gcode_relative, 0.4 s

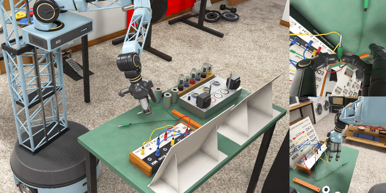R 766 -64 153, 36 17 -92, -58 81 -8, 5, tips 0 -10 156, 30 96 176, 0 18 159, -30 95 176. Base. Camera 1485 -1294 1184, -43 71 -55, 83 55 5

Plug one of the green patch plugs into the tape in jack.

G91 G1 X55.9 Y21.1 Z34.4 A6.3 B-11.3 C-10.3 S0.0
